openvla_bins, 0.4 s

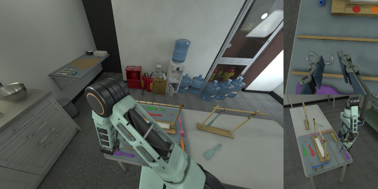R -164 358 751, 1 32 95, 99 -15 4, 32. Base. Camera 1599, 0 -74 -67

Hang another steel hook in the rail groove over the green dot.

127 128 129 122 85 46 59 128 128 128
